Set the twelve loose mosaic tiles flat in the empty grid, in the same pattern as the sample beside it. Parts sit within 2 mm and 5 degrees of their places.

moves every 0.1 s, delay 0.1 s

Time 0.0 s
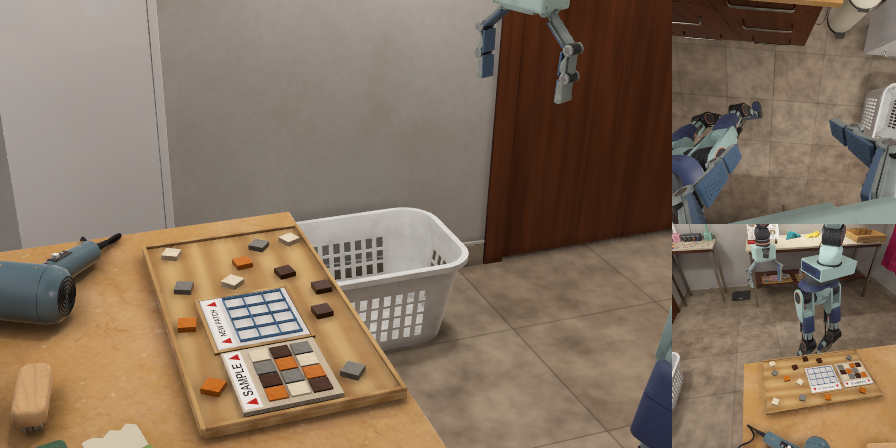C526 R571605585500600500439500579138e609486524

hold
B500499500
B500495500
B501490500
B501484500
B501479501
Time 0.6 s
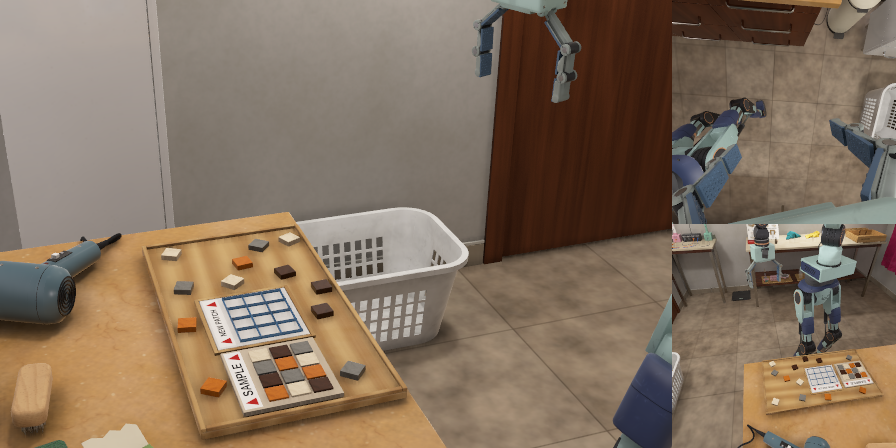C526 R569605587500600500439500579138e607486525

B502475501
B502472500
B502469500
B502466501
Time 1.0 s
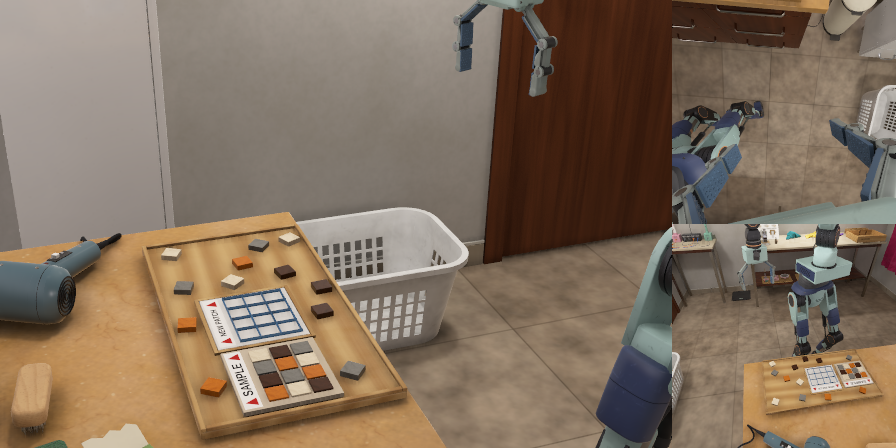C526 R562605594500600500439500579138e601486533

B503465501
B503464501
B502463500
B502463500
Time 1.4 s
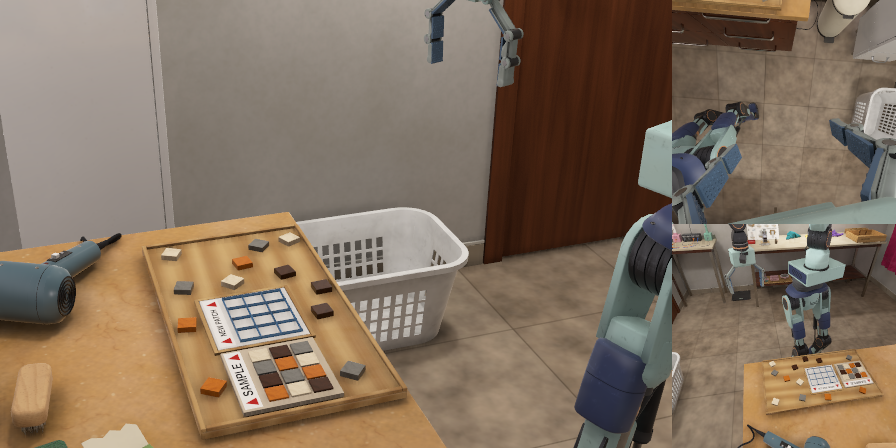C526 R552605605500600500439500579138e590486544

B502465501
B502467501
B502470501
B502473500
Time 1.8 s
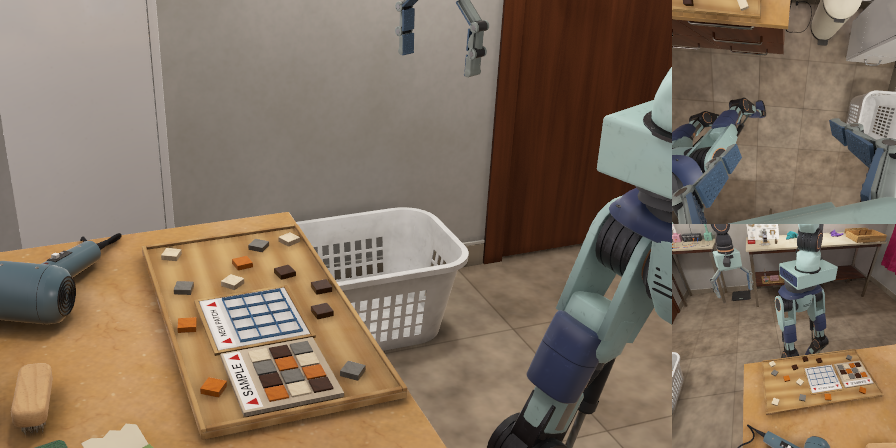C526 R541605617500600500439500579138e580486556

B502476500
B502481500
B501486501
B500491500
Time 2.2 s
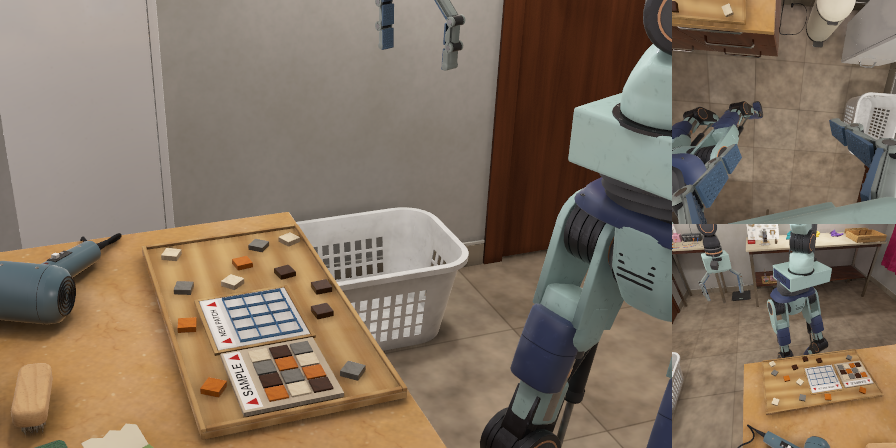C526 R534605625500600500439501579138e573486563

hold
hold
hold
hold
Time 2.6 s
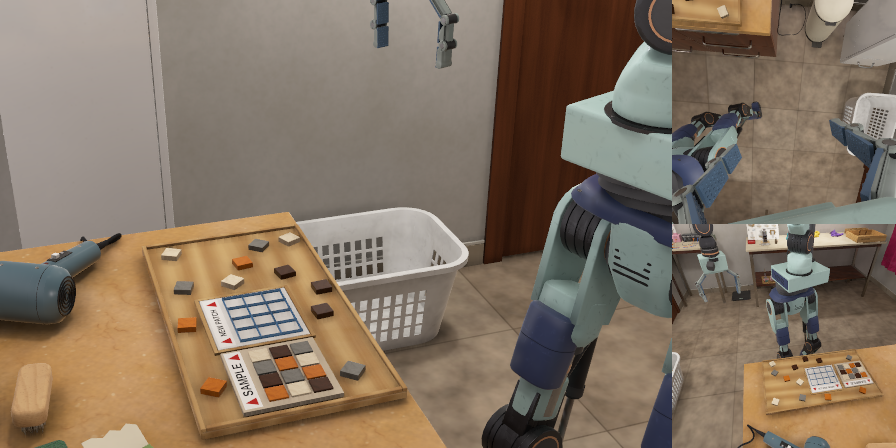C526 R533605627500600500439501579138e571486565

hold
R494501490500501500460
R488502479500502500460
R481503469500504500460
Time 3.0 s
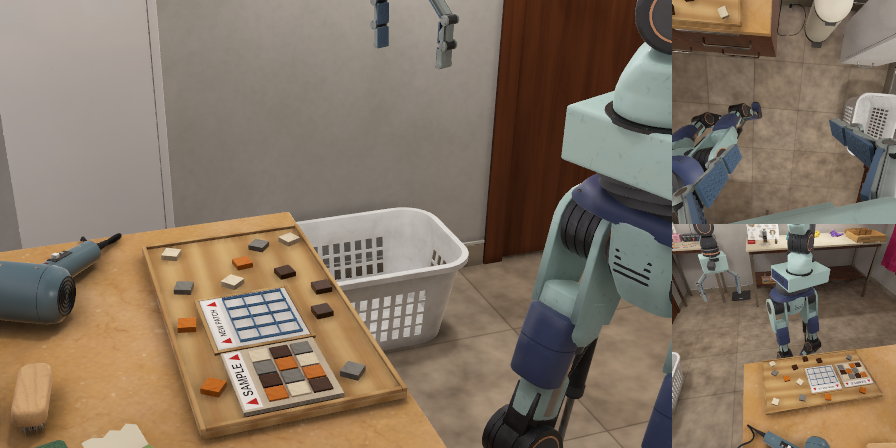C526 R532605625500600500439500579136e571486564

R477505463500505500460
R473506457500505500460
R472506454500505500460
R472506454500506500460
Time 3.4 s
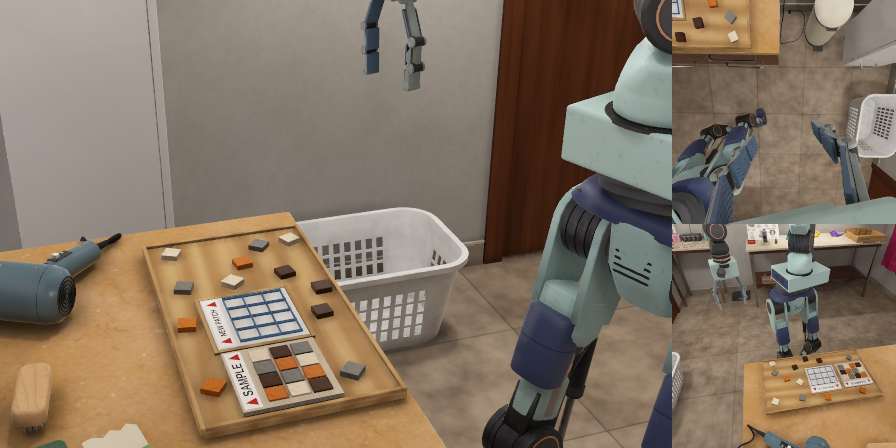C526 R522607610500600500445500583085e570485558

R472507454499506500460
R472507455499505500500
R472508454499505500500
R473509454500506501500
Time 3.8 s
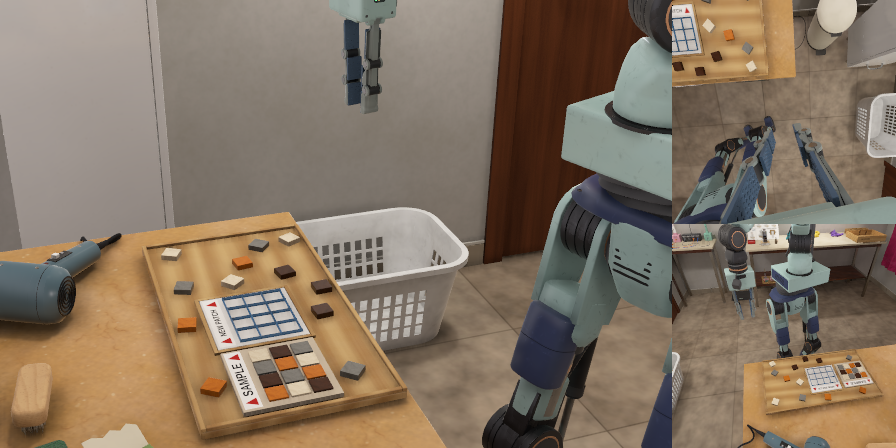C526 R510610590501600500452501588030e566486550

R472510454500506501500
R472510454499505501500
R472511454499505500500
R473511456500506500500e483514476
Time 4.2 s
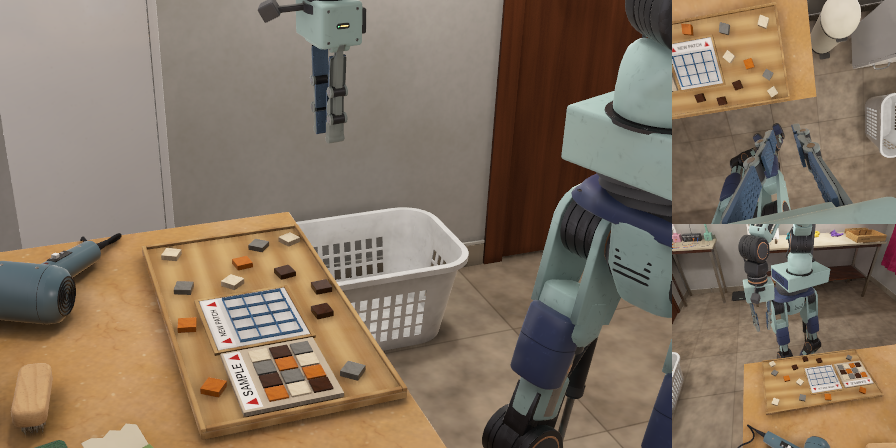C526 R498614570500600500459500591030e561490542

R472512455499506501500e483516475
R473513456499505501500e484517478
R473515456500505500500
R473516456500506500500
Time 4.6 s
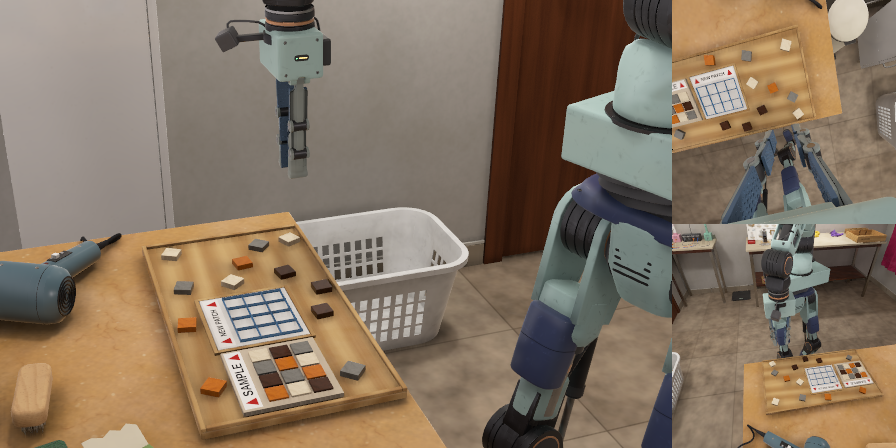C526 R486620550501600500467501595030e553497531

R473517456499506501500
R473517457499505501500
R474518457500505501500
R474521457500506501500
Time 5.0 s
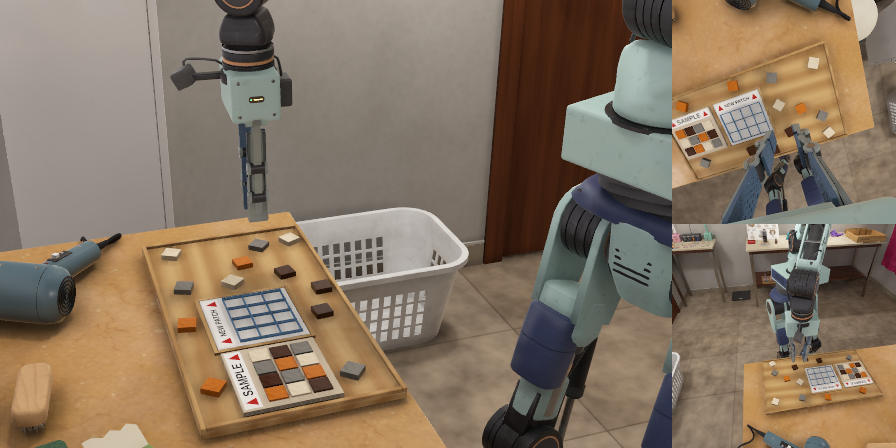C526 R474627531501600500476501597030e545507522

R474523458499506501500
R476522464499505501500
R480520468499504501500
R484517474500503501500
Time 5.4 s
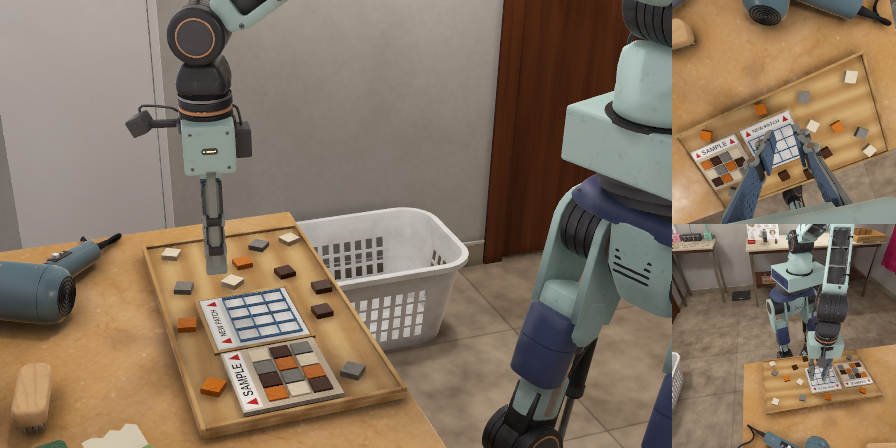C526 R463637513501600500484500599030e538522513

R488514480500503501500
R492509487
R495505492499501500500
R497503496
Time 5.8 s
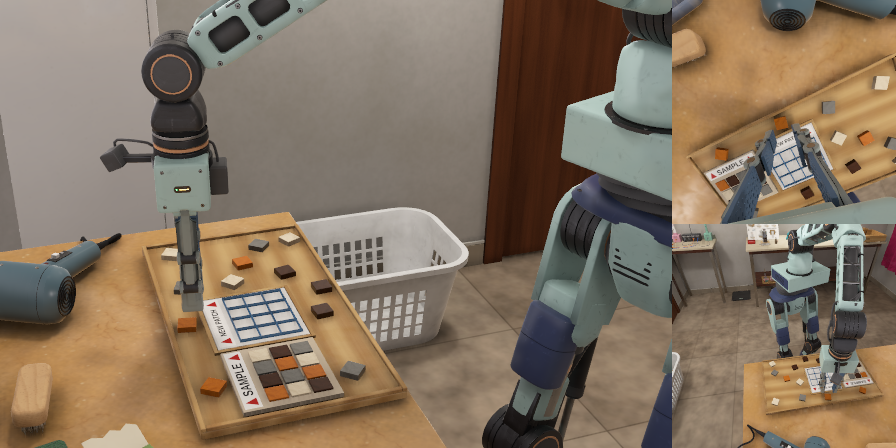C526 R457643504500600500488500599030e535531510

hold
hold
hold
R499505501500501501500
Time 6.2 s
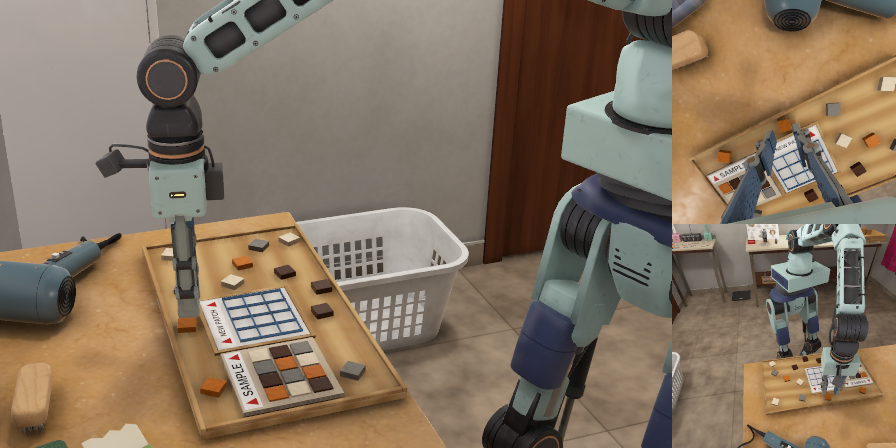C526 R457644503501600499488501599030e534533510

R498510502501502501500
R499513501
R499512500
R499510500
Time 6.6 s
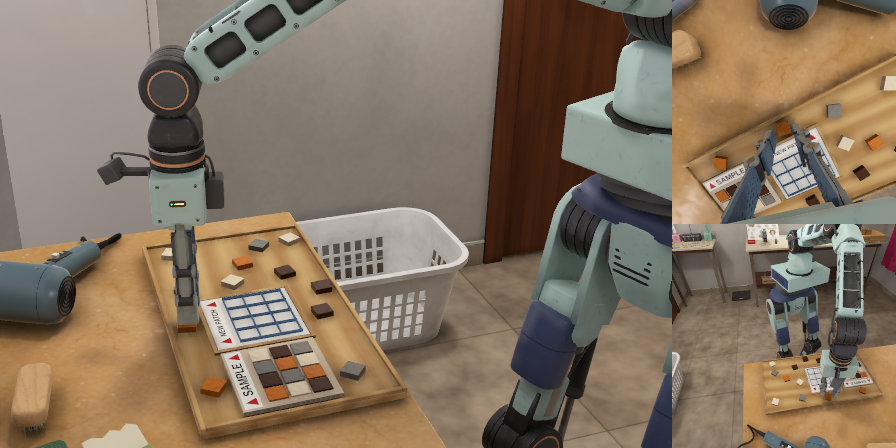C526 R456647503500600500490500600030e533535509

R500508501
R500504500
hold
R500500500500500500490
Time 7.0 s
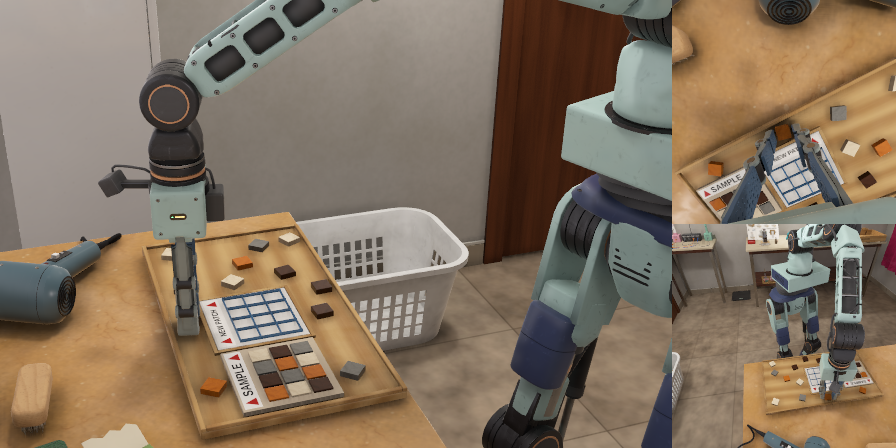C526 R456650504500600500490500600030e533537510

hold
hold
hold
hold
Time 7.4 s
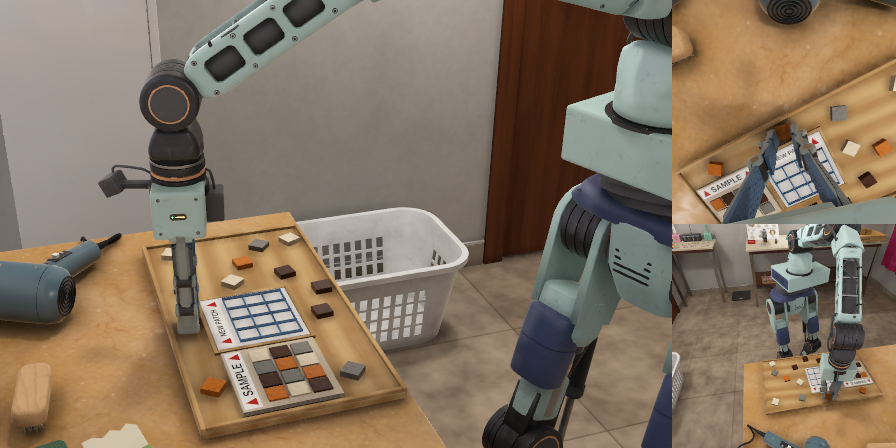C526 R456650503500600500490500600022e533537509

R500500500500500500497
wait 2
R500494500
R502487499
R512484497500496500500
R524486494500492500500
R533492490500489500500e520471490
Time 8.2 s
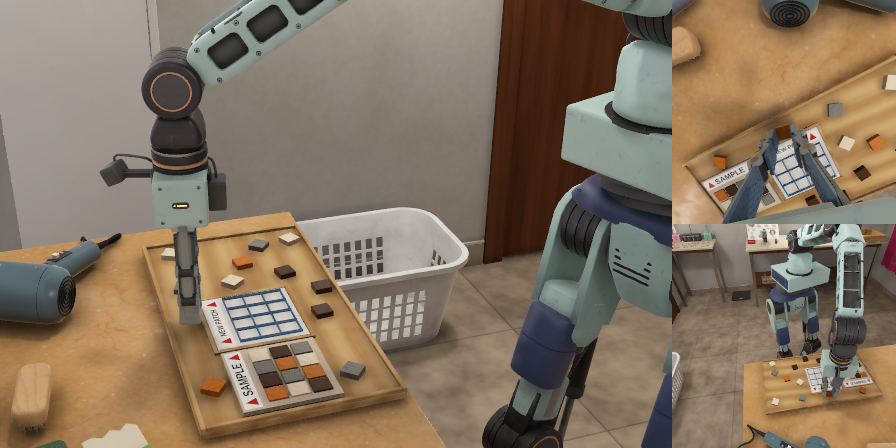C526 R458646503500600500488500599022e535533509

R537498490500488500500e520474490
R532503491500490499500
R522504494500493499500
R512504497500496499500
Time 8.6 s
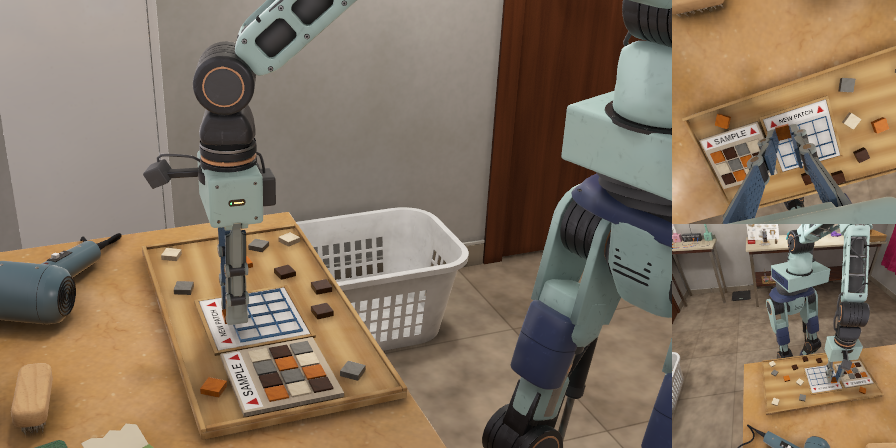C526 R472644499499600500472500596022e543521506

R506502498
hold
hold
hold
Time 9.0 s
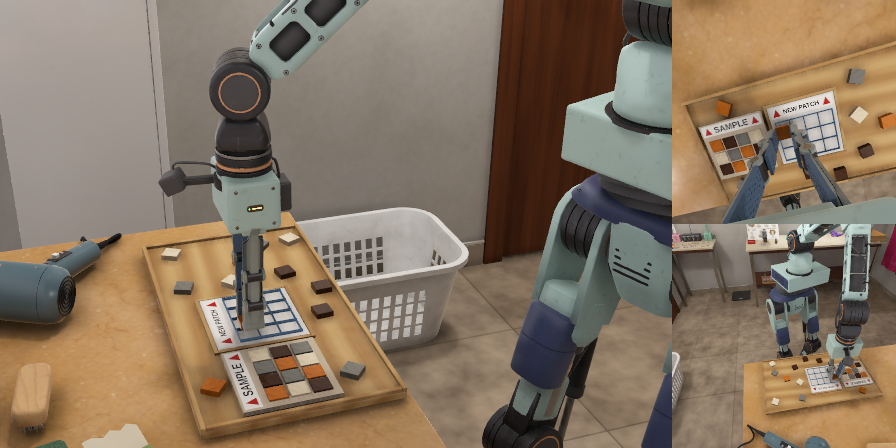C526 R476645498500600500469501595022e544520505

R500506501
R500511501
R500510500501499500500
R499505500
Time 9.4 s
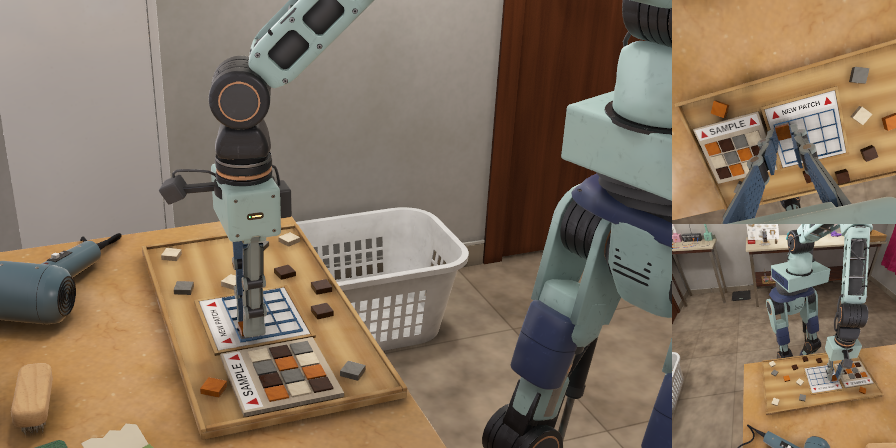C526 R476649498500600500469500595022e543522505

R500502500
R500502500500500500505
R500501500
hold
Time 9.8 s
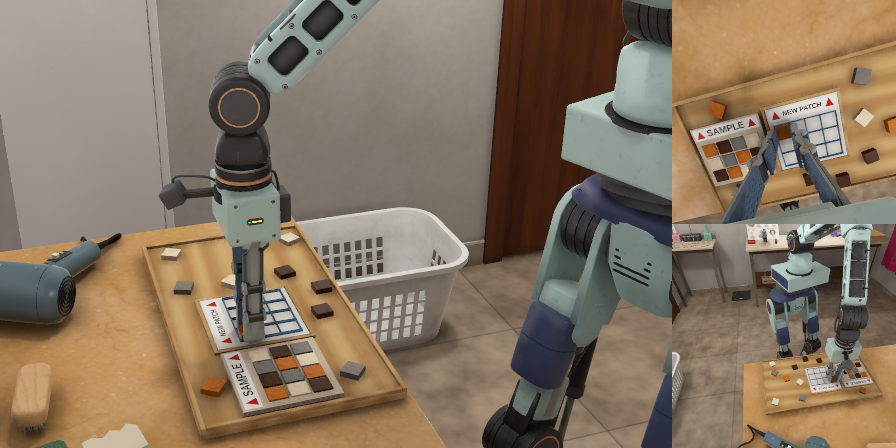C526 R475649498500600500468500595026e542523505

hold
hold
hold
R500494500
R499488502499501500503
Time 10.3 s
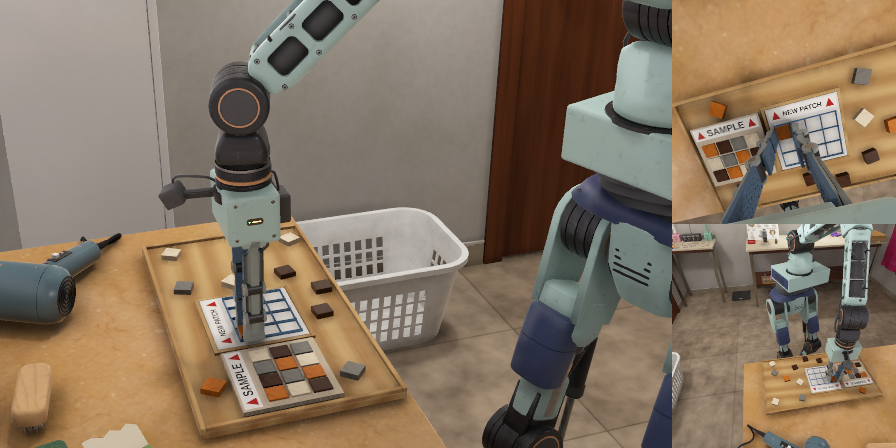C526 R475649498500600501468500595027e542523505

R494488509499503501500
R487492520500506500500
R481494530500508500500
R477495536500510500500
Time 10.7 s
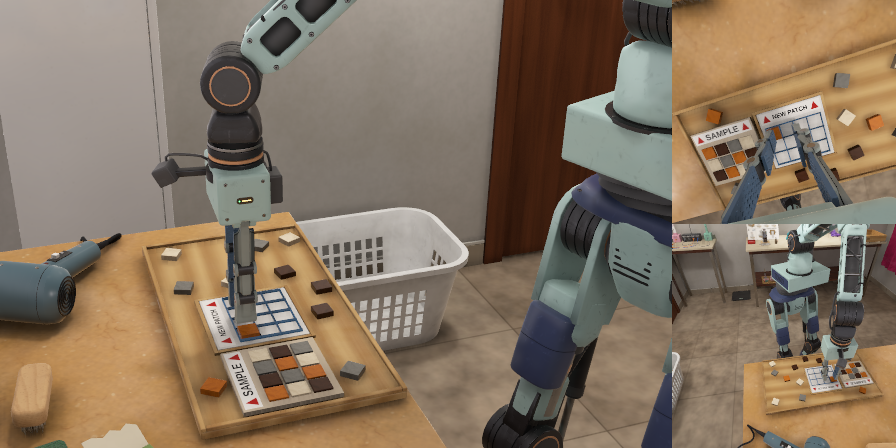C526 R472645504500600500474500597030e542521507

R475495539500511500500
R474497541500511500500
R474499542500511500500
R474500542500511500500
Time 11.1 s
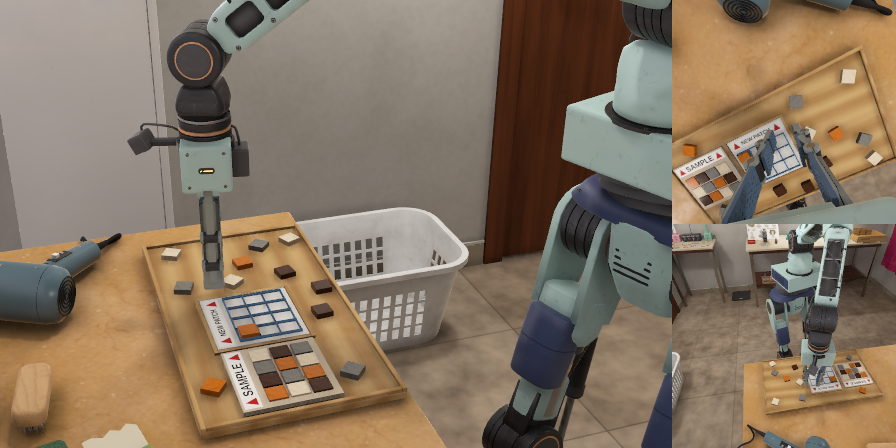C526 R461643522500600500490500600030e536524516

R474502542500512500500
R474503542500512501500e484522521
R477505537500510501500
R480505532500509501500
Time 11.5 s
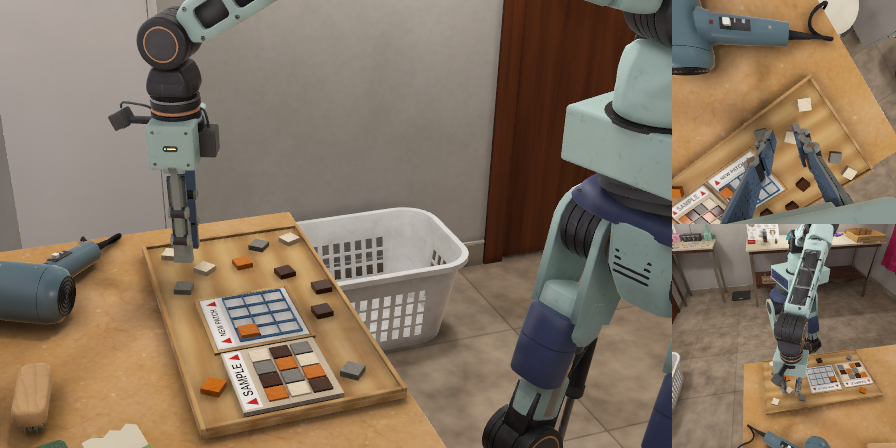C526 R450644540500600500508500600030e528533526

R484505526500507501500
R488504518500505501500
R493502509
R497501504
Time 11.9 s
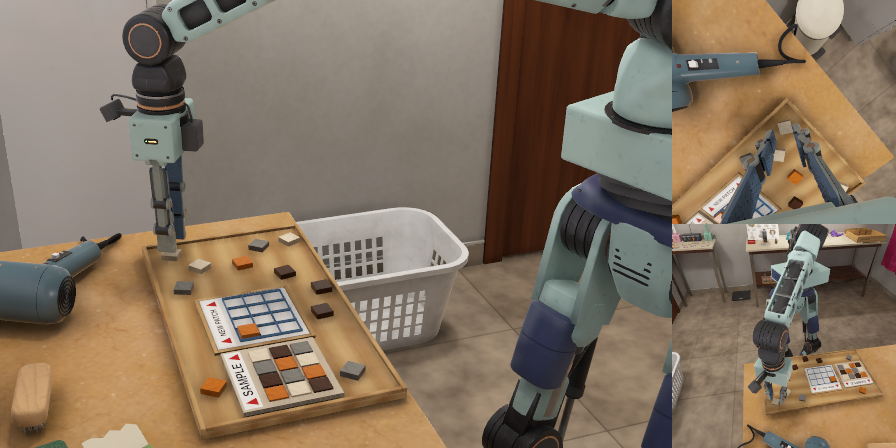C526 R444646549500600500517500599030e524541533

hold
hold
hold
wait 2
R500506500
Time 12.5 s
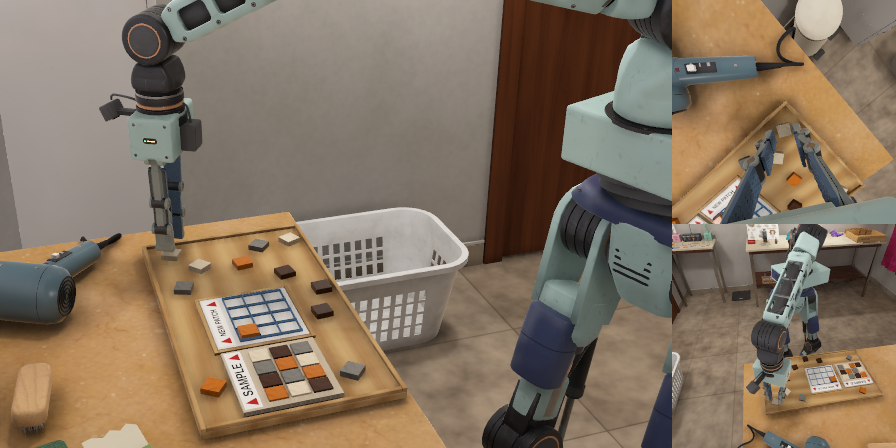C526 R443646550500600500517500599030e523542534

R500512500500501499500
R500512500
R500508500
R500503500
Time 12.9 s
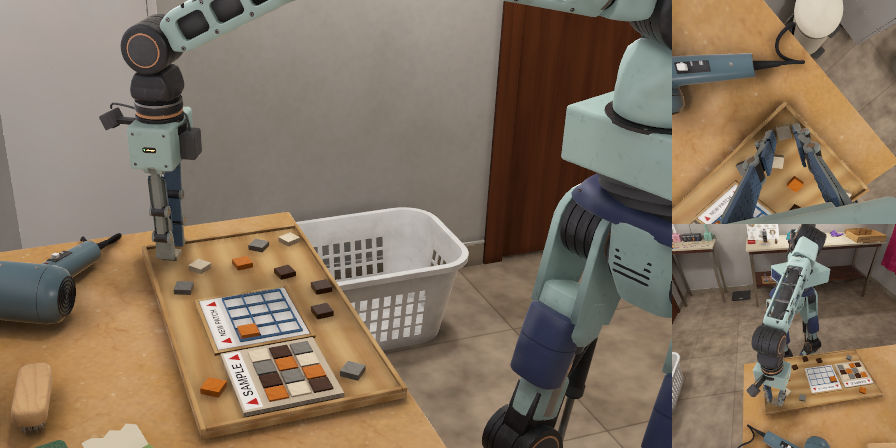C526 R443650550501600500518500598030e523545535

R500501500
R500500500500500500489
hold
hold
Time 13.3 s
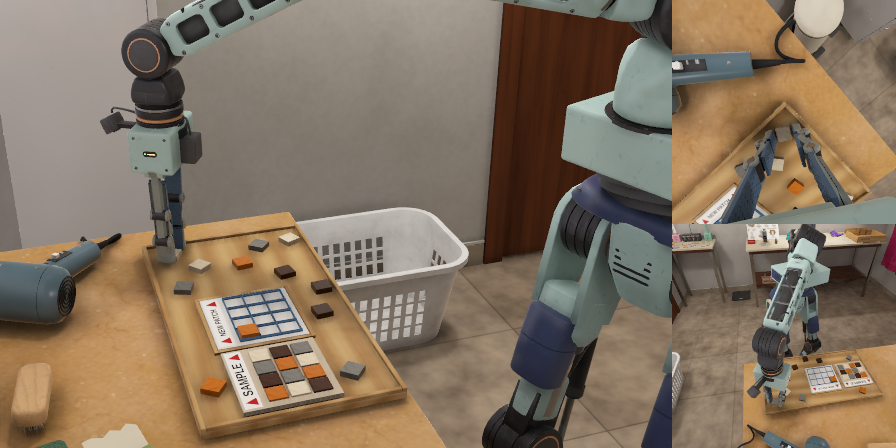C526 R443651550500600500518500598030e522546535

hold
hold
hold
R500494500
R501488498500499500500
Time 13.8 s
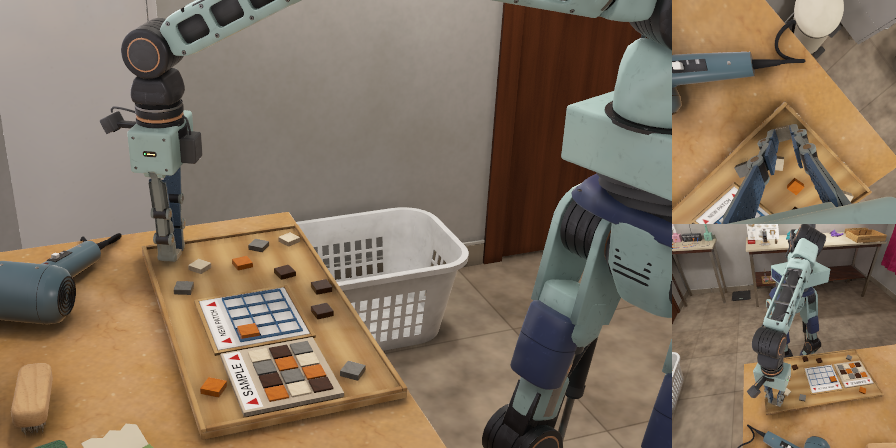C526 R443650550500600500518500598022e522545535

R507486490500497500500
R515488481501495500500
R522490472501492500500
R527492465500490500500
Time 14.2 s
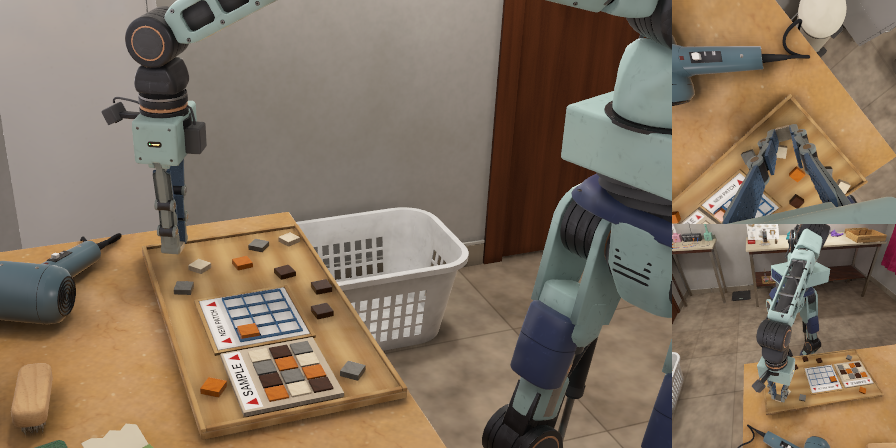C526 R446645546500600500514500599022e525538531

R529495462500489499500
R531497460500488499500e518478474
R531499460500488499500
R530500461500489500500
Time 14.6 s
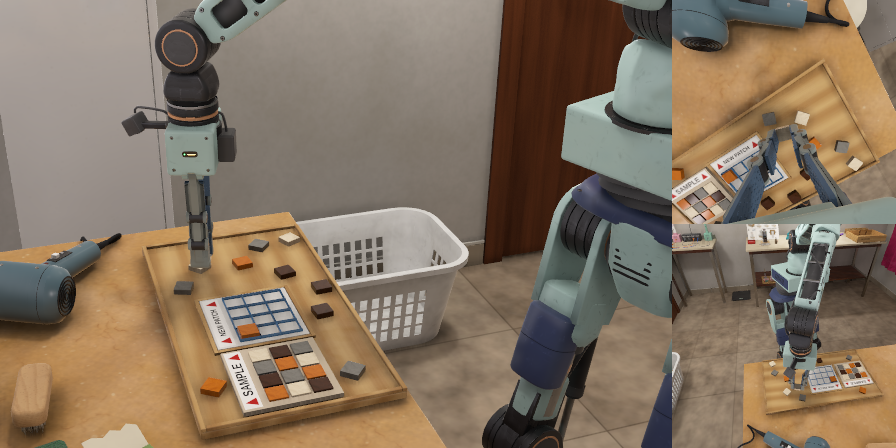C526 R459643530500600500497500600022e533526520

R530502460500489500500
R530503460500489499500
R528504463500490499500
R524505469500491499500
